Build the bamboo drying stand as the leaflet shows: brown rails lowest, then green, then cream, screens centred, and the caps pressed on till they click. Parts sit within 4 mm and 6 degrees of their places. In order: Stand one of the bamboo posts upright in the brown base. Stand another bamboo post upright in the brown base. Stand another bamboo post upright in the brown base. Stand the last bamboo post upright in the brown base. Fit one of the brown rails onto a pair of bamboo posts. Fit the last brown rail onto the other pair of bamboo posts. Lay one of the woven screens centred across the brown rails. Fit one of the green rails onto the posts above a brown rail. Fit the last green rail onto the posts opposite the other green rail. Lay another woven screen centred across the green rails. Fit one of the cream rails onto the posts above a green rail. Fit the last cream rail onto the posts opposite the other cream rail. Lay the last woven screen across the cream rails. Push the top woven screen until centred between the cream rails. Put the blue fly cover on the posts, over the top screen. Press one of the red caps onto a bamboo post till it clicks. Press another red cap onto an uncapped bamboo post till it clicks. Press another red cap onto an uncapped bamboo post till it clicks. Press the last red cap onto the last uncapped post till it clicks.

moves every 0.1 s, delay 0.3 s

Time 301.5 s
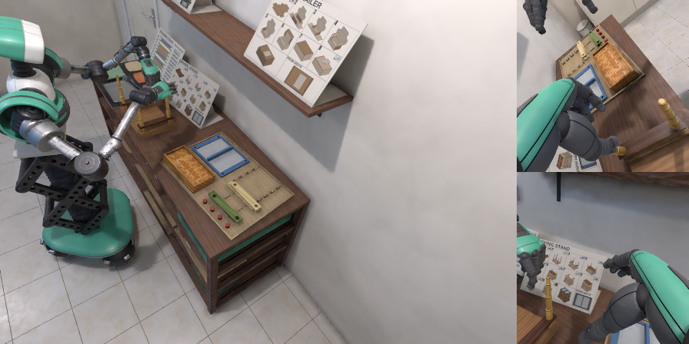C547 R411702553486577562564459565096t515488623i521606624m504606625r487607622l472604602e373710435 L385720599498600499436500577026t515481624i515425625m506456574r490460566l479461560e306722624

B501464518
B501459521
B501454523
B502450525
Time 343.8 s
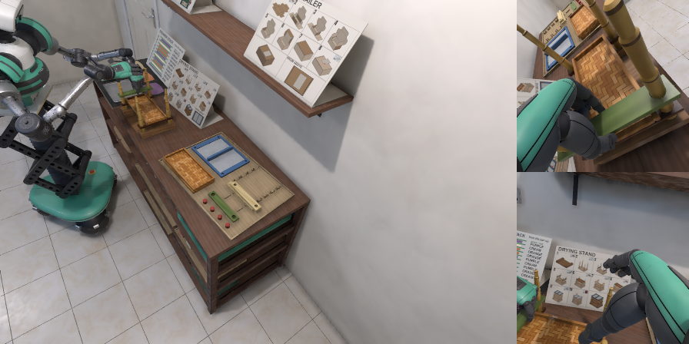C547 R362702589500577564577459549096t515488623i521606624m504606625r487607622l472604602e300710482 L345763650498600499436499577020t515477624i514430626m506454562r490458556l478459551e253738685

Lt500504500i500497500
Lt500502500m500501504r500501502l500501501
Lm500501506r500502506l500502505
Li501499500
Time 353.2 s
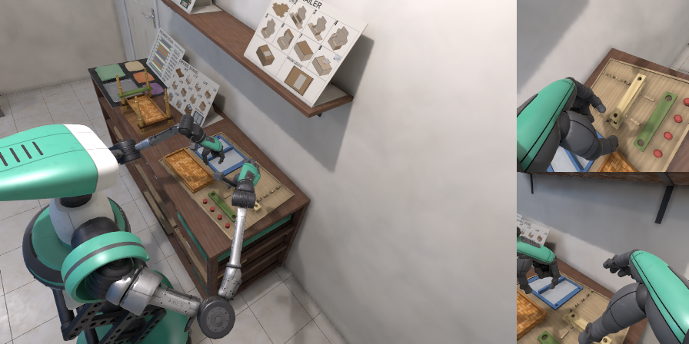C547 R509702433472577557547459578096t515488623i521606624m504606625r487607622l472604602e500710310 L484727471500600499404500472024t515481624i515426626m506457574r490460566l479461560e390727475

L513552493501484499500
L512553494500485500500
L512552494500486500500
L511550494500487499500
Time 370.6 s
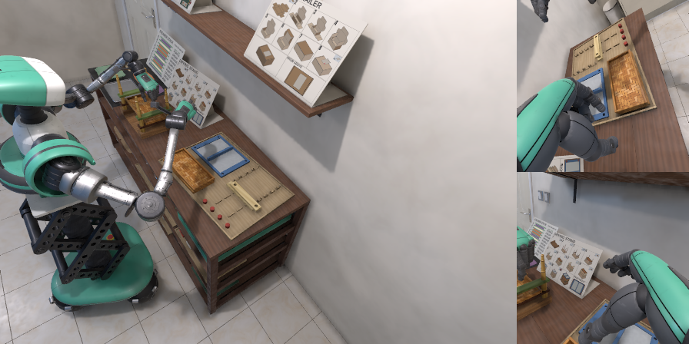C547 R440702517468577555542459581096t515488623i521606624m504606625r487607622l472604602e439710393 L393720561498600498415499553026t515482624i515425625m507457574r490460566l478461560e311720556

B503445531
B502450528
B502455525
B501461522
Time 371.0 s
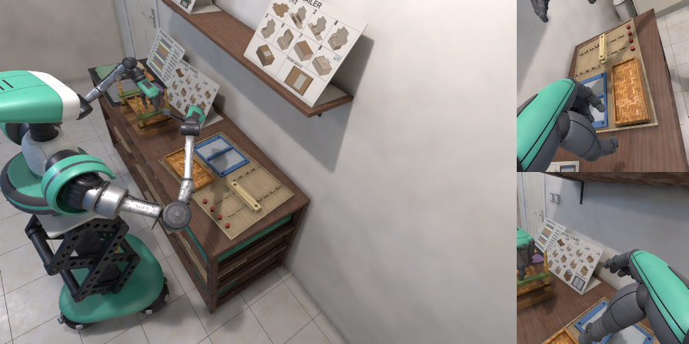C547 R450702509462577552534459585096t515488623i521606624m504606625r487607622l472604602e462710386 L399720548498600498411499545026t515482624i515425625m507457574r490460566l478461560e317720535

B501467519
B501474514
B501481510
B501488507
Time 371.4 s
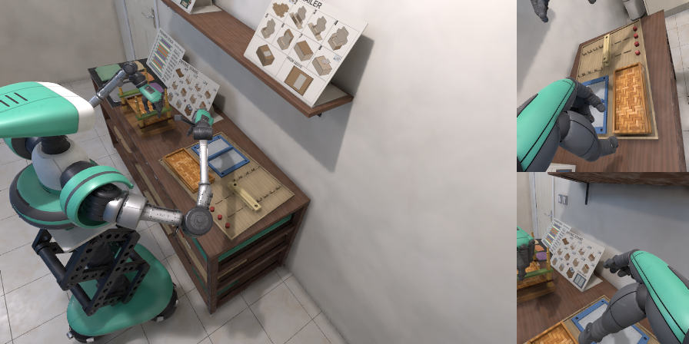C547 R457702504459577549528459587096t515488623i521606624m504606625r487607622l472604602e478710382 L403720540498600498408499539026t515482624i515425625m507457574r490460566l478461560e323720520

hold
hold
hold
hold
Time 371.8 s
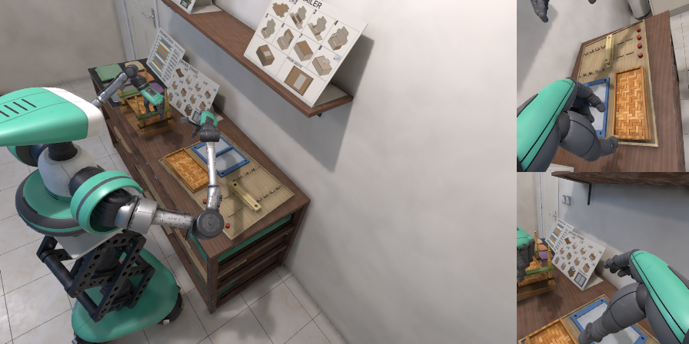C547 R461702502457577548524459588096t515488623i521606624m504606625r487607622l472604602e486710381 L406720535498600498406499535026t515482624i515425625m507457574r490460566l478461560e326720513

hold
Lt500501500
L504500498500496500500t500506500i500494500
L509500496500492500500t500512500i500488500
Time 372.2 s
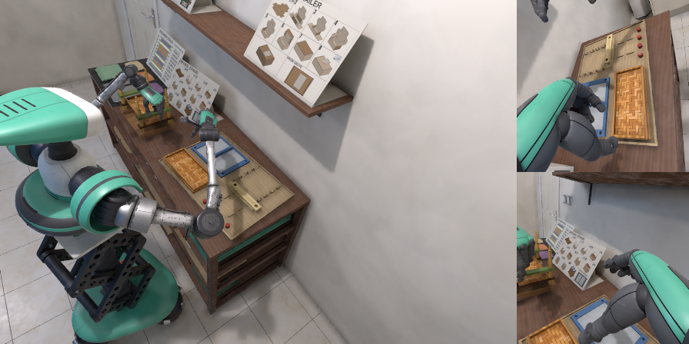C547 R461702502457577547524459588096t515488623i521606624m504606625r487607622l472604602e486710381 L406720535499600498406499535026t515482624i515425625m507457574r490460566l478461560e327720513

L515499494500487500500t500516500i500484500
L520499492501484500500
L523500490501481499500
L524500490501480499500
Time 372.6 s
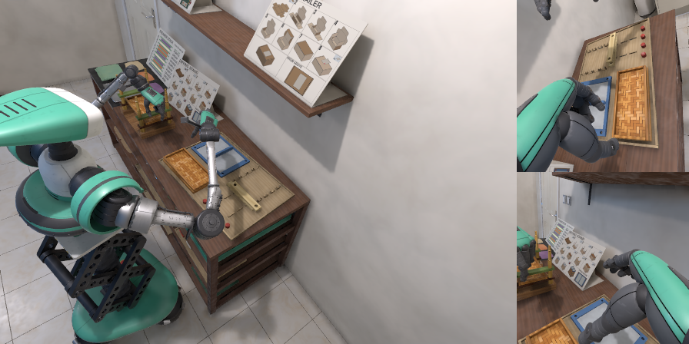C547 R461702502457577547524459588096t515488623i521606624m504606625r487607622l472604602e486710381 L408720535499600498404499530034t514487624i515419626m507457574r490460566l478461560e327721513

L524502491500480500500
L524505491500481500500
L523511491501481499500
L523516490501480499500
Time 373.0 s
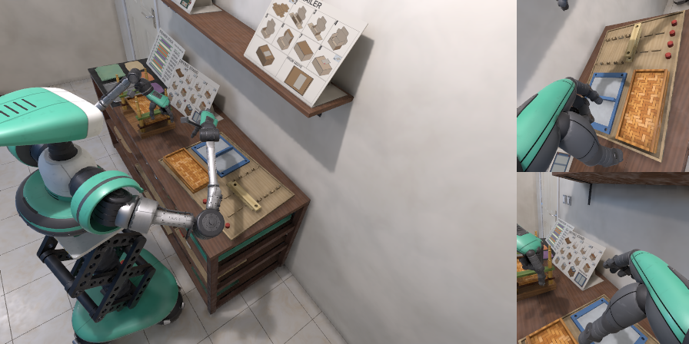C547 R461702502457577547524459588096t515488623i521606624m504606625r487607622l472604602e486710381 L417720532499600498400499504052t515499624i515408626m507457574r490460566l478461560e330722512

L523524490500480500500
L524532490500481500500
L523541491501481500500
L522547492501481499500
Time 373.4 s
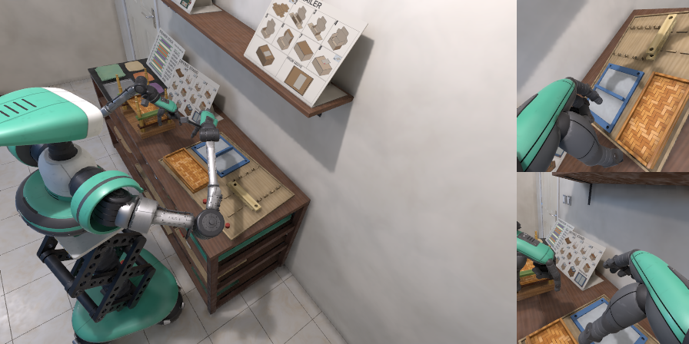C547 R461702502457577547524459588096t515488623i521606624m504606625r487607622l472604602e486710381 L427725528500600499403500476052t514499624i515408626m507457574r490460566l478461560e335724511

L520552492501483499500
L519554493500485500500
L517554494500486500500
L516552494501486500500
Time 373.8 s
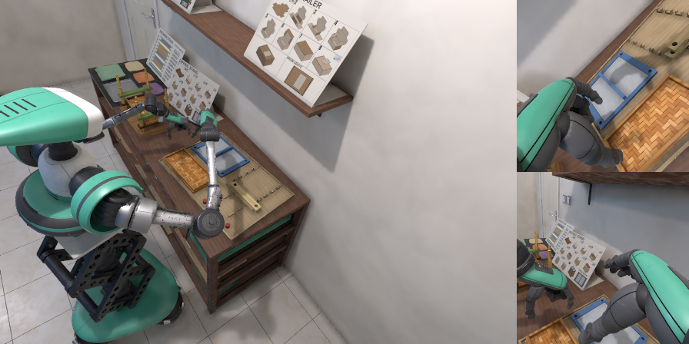C547 R461702502457577547524459588096t515488623i521606624m504606625r487607622l472604602e486710381 L435738525500600499411500454052t514499624i515408626m507457574r490460566l478461560e339731506

L513542495501489500500
L509530496501492500500
L504516498
L501506499
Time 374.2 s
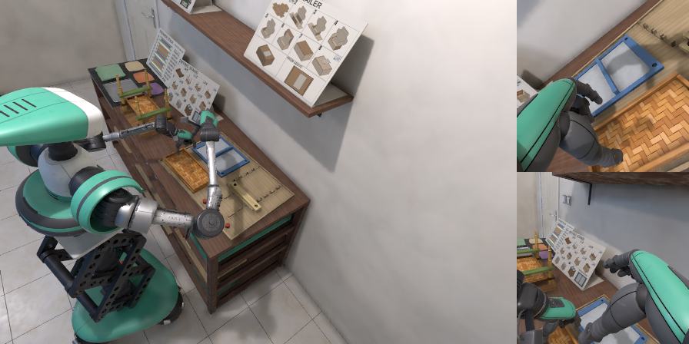C547 R461702502457577547524459588096t515488623i521606624m504606625r487607622l472604602e486710381 L444762522500600500425500434052t514499624i515408626m507457574r490460566l478461560e343739499

L500501501500500499500
hold
hold
hold
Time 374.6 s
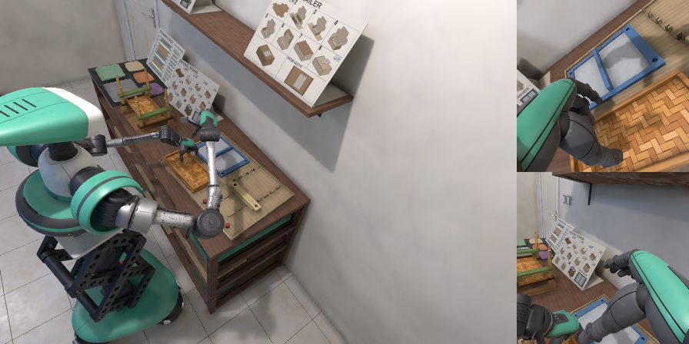C547 R461702502457577547524459588096t515488623i521606624m504606625r487607622l472604602e486710381 L447770521500600501430501429052t514499624i515408626m507457574r490460566l478461560e345741496

hold
L499499500
hold
L499500500
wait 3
L497509499500501501500
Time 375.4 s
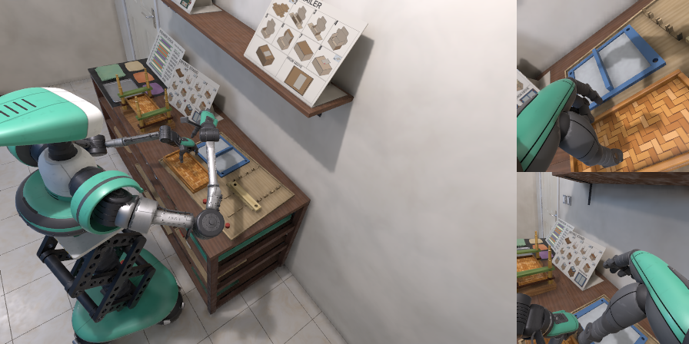C547 R461702502457577547524459588096t515488623i521606624m504606625r487607622l472604602e486710381 L446770521501600501430501429052t514499624i515408626m507457574r490460566l478461560e344741496

L495520498500502501500
L494531498499503501500
L496535499
L498530499
L500520500t500502500i500497500
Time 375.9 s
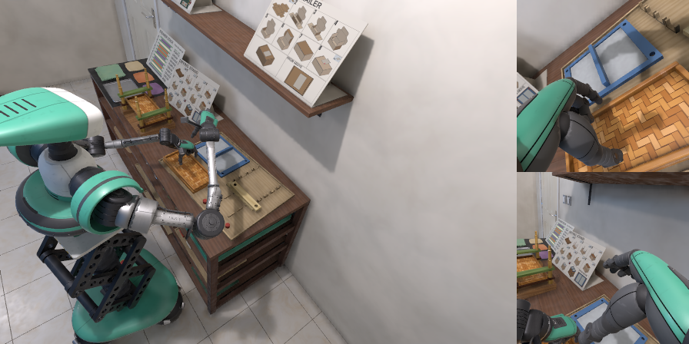C547 R461702502457577547524459588096t515488623i521606624m504606625r487607622l472604602e486710381 L445776521500600501428500430052t514499624i515408626m507457574r490460566l478461560e343742495

L500511500t500508500i500492500
L500505500t501513499i501487498
hold
L500501500t501512497i501489496
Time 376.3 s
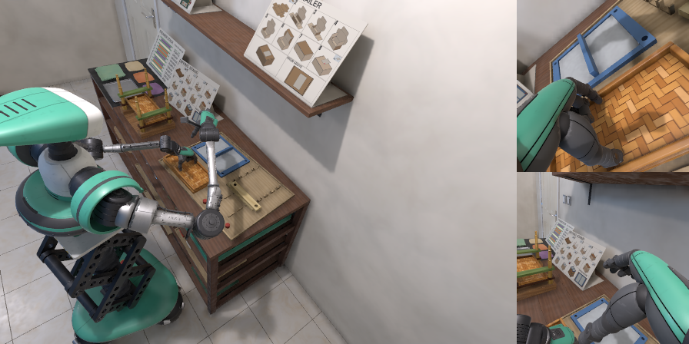C547 R461702502457577547524459588096t515488623i521606624m504606625r487607622l472604602e486710381 L444787521500600500427499431054t514500624i515406626m507457574r490460566l478461560e341745493

Lt500513496i500487496
Lt500515496i500485495
Lt500516495i500483494
Lt500518494i500481493
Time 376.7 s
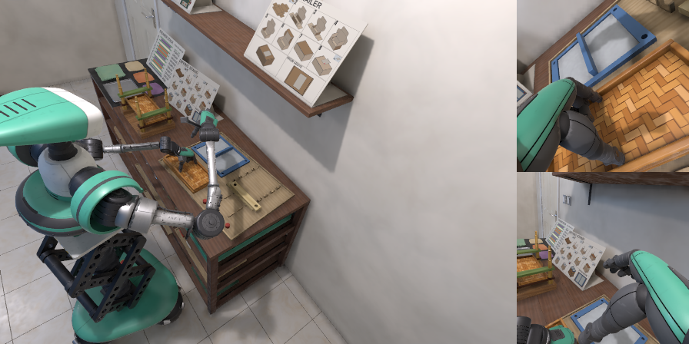C547 R461702502457577547524459588096t515488623i521606624m504606625r487607622l472604602e486710381 L444788521500600500427500431058t515503625i515404627m507457574r490460566l478461560e341745492

Lt501519493i500480492
Lt501521493i500478491
Lt501522492i500476490
Lt502522492i500475489
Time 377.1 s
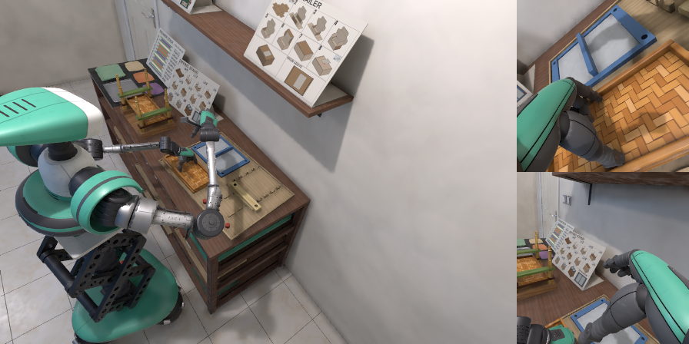C547 R461702502457577547524459588096t515488623i521606624m504606625r487607622l472604602e486710381 L444787521500600500427500431058t515503625i515404626m507457574r490460566l478461560e341745492

Li501473488
Li501472487
Lt502523493i501470486
Li500469485
Lt499524492i500468484
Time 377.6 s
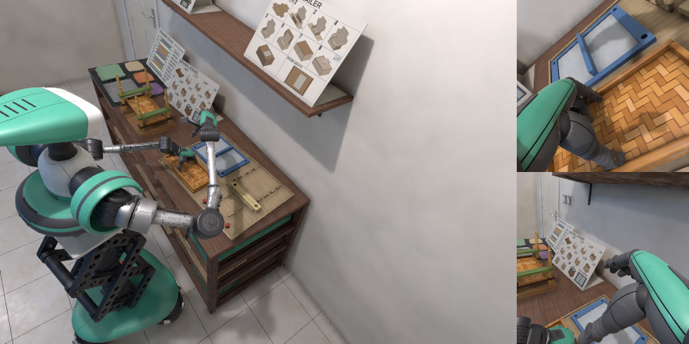C547 R461702502457577547524459588096t515488623i521606624m504606625r487607622l472604602e486710381 L444788521500600500427500431058t516502624i516403626m507457574r490460566l478461560e341745492

L500497500t502524492i500467483
L500489500t505526491i500466482e500496505
L500476501t504528491i500467482
L499461501t501530490i500468482
L495453505500501500500t499531489i500468482
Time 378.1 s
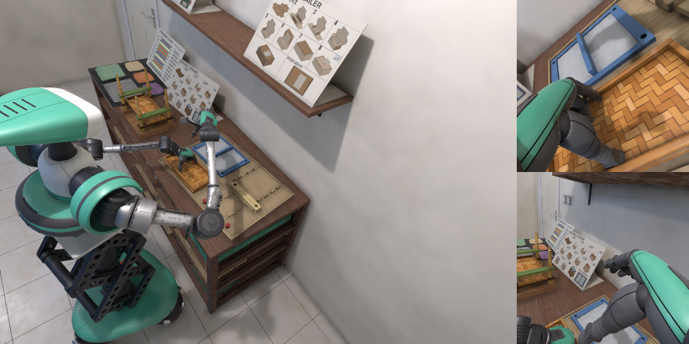C547 R461702502457577547524459588096t515488623i521606624m504606625r487607622l472604602e486710381 L444787521499600499427499431056t516500625i516401626m507457574r490460566l478461560e341745492

L491450512t498532488i500468481
L486451518t498534487i500467481
L484451522t501535486
L483452523500501500500t499537485
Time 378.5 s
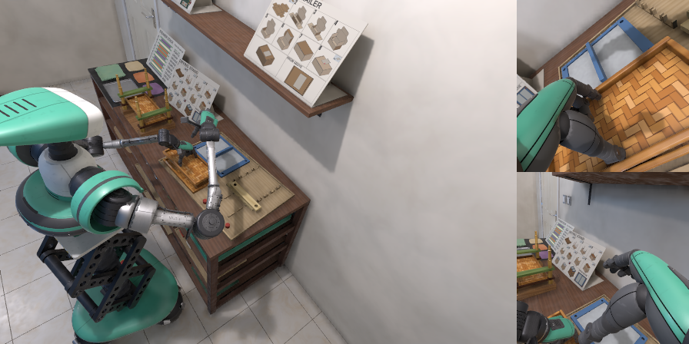C547 R461702502457577547524459588096t515488623i521606624m504606625r487607622l472604602e486710381 L443774522500600500427500432056t518498626i516399625m507457574r490460566l478461560e341742496

L483452523t501537484
L483453523500501499500
L483453523t500536484i500466480e496479516
L482455525499501500500
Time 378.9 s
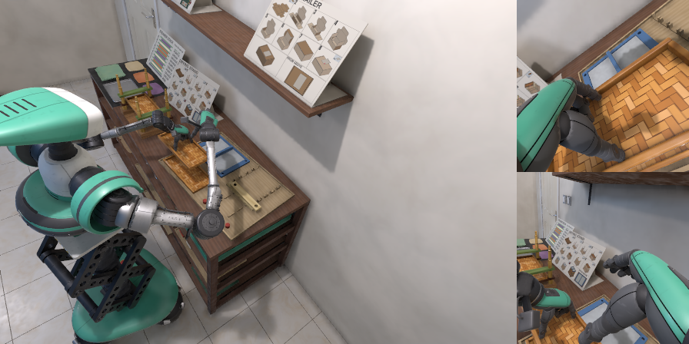C547 R461702502457577547524459588096t515488623i521606624m504606625r487607622l472604602e486710381 L437754530500600500427500432057t517500626i516400626m507457574r490460566l478461560e339736502

L479457528t499535485
L477461531499501499500
L475465533
L473470536500501499500i500466480
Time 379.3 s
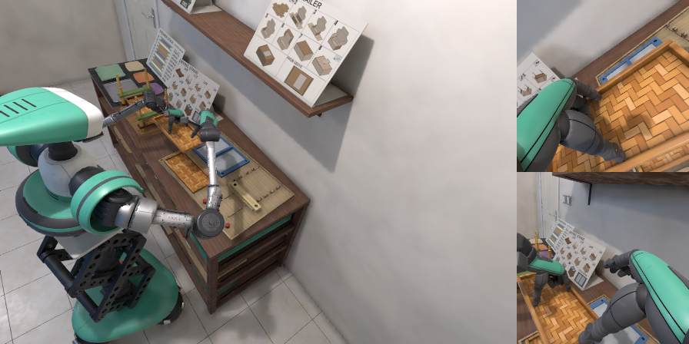C547 R461702502457577547524459588096t515488623i521606624m504606625r487607622l472604602e486710381 L430735539501600499426500433057t516500626i515401626m507457574r490460566l478461560e337728508

L472475539i500466480
L470481542500501499500t501537484i500466480
L469487543499501499500t500538484
L468492544499501499500t500538483i500466480
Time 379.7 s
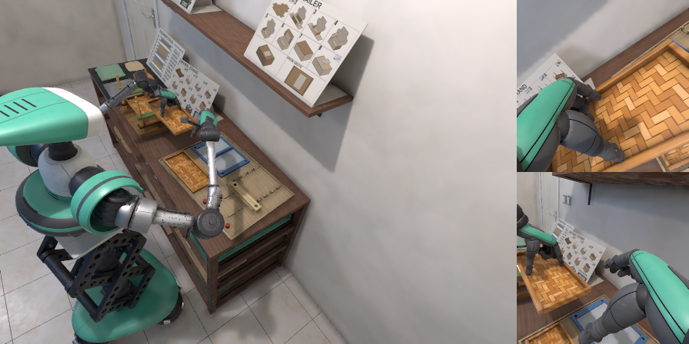C547 R461702502457577547524459588096t515488623i521606624m504606625r487607622l472604602e486710381 L421722550502600498425500434056t515500626i515400625m507457574r490460566l478461560e334721513

L469495543i500466480
L472498538500501499500t501539482
L479499530t501539482
L487499519t502540482i501466480
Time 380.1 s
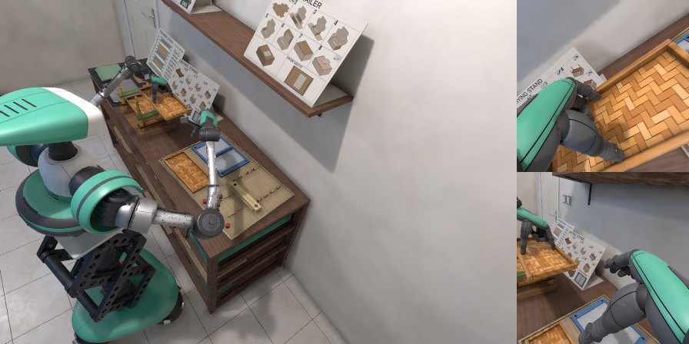C547 R461702502457577547524459588096t515488623i521606624m504606625r487607622l472604602e486710381 L408715567503600496424500435056t516499626i515400625m507457574r490460566l478461560e329715515

L494499508
Lt501541481
hold
Lt501542480
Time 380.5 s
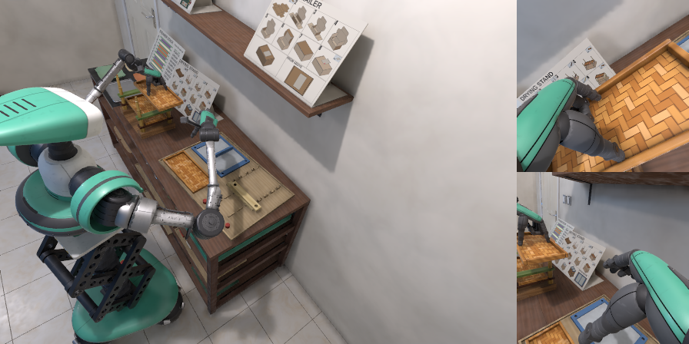C547 R461702502457577547524459588096t515488623i521606624m504606625r487607622l472604602e486710381 L397715582504600495423500436057t516500626i515400625m507457574r490460566l478461560e327711517

Lt501543479
hold
Lt500542479
hold
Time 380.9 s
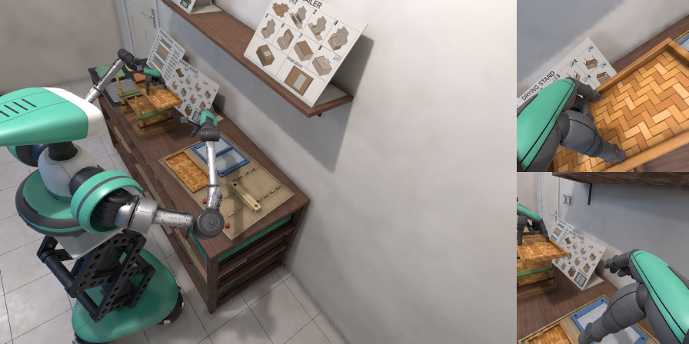C547 R461702502457577547524459588096t515488623i521606624m504606625r487607622l472604602e486710381 L397715583504600496423501436057t517500626i515400626m507457574r490460566l478461560e327711517

hold
hold
hold
L500499500499500499500t499540480
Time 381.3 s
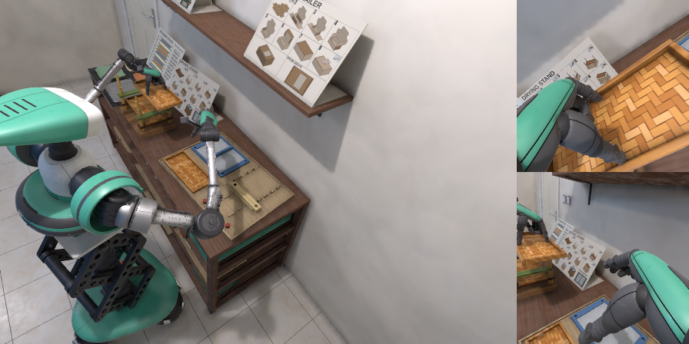C547 R461702502457577547524459588096t515488623i521606624m504606625r487607622l472604602e486710381 L397715583504600496423501436058t517502626i516402626m507457574r490460566l478461560e327711517

L500499500497500498500
L500499500497500497500
L499499500497500497500
L499499500
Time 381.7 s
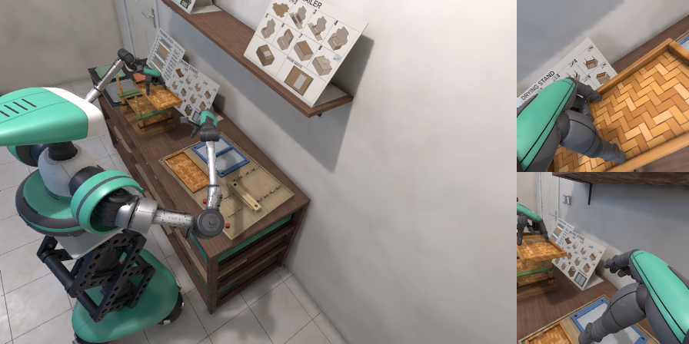C547 R461702502457577547524459588096t515488623i521606624m504606625r487607622l472604602e486710381 L397715583504600496423501436058t517502626i516402626m507457574r490460566l478461560e327711517

Lt501540480
hold
hold
hold
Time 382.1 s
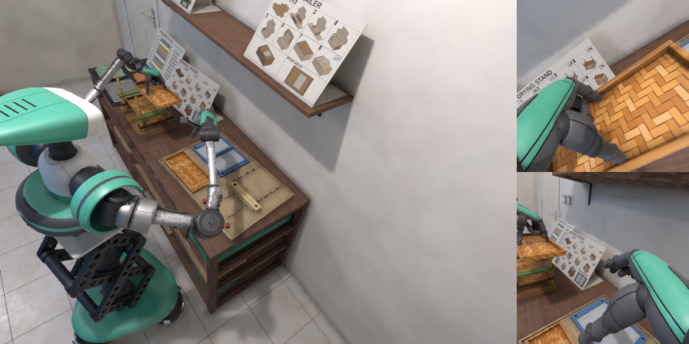C547 R461702502457577547524459588096t515488623i521606624m504606625r487607622l472604602e486710381 L397715583508599492423501436057t516502626i515402626m507457574r490460566l478461560e327711517

hold
hold
L500499499
Lt501540480
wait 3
